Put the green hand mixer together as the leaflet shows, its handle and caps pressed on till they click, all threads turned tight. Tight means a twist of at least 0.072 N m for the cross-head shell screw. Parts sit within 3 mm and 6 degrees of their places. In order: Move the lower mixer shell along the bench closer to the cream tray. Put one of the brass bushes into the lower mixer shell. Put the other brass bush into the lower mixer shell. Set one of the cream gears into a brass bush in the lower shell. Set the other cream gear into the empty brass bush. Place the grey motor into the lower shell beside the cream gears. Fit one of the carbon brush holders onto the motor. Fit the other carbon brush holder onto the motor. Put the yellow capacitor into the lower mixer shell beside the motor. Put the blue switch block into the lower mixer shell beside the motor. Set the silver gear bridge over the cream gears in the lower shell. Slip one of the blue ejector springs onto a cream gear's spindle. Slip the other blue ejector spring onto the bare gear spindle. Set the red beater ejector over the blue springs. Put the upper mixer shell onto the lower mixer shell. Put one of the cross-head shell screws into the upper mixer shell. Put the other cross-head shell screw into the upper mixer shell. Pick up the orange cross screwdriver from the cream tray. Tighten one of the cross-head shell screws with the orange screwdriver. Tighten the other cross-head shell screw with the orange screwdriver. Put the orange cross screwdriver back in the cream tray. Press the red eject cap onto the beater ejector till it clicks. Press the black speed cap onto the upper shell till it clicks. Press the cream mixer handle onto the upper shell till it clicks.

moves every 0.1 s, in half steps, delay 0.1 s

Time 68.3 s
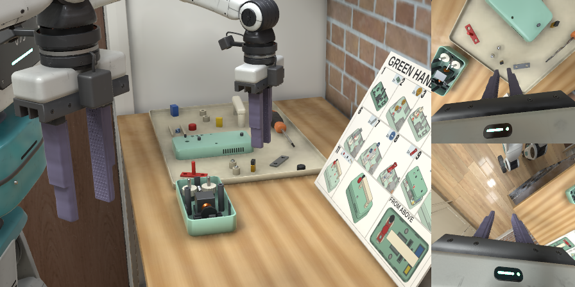C521 R457586427500600500557500582049e402535379 L516625577500600500551500586022e457542621

hold
hold
L492510502500490500500
L487522504500482500500
L484528508500476500500
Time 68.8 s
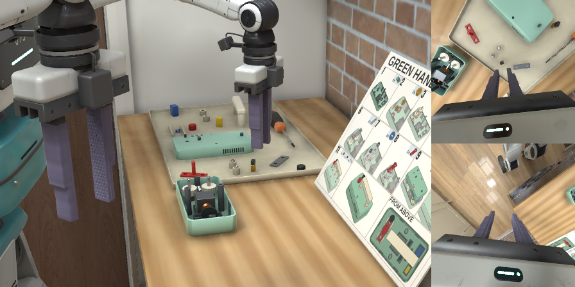C521 R457586427500600500557500582049e402535379 L516626577500600500549500587022e457542621

L482530509500474500500
L487534506500480500500
L494532505500490500500
L496520502
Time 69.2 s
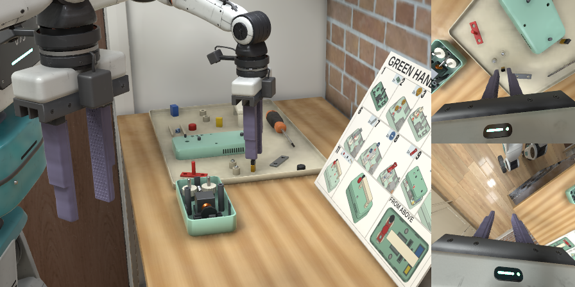C521 R457586427500600500557500582049e402535379 L512633578500600500533500594022e456545623

hold
hold
L502500499500500500478
hold
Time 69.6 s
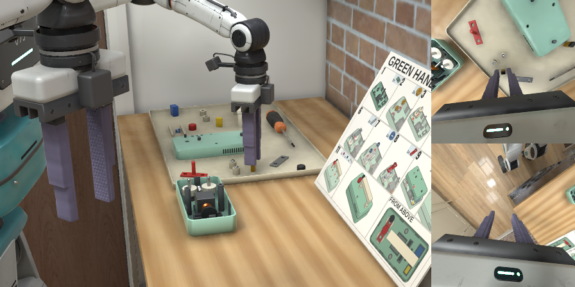C521 R457586427500600500557500582049e402535379 L512635578500600500532500595022e456546624

L500500500
hold
hold
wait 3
L500474500
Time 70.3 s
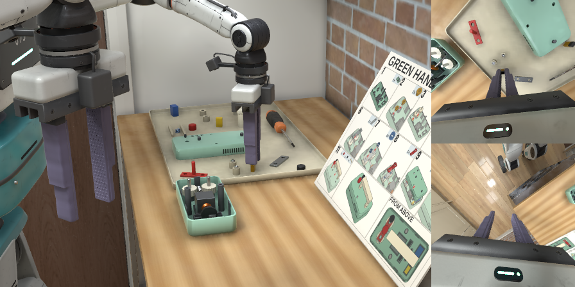C521 R457586427500600500557500582049e402535379 L512635578500600500532500595011e456546624

L500446500e496472500
L498430496
L494428487501504502500
L487442460501522502500
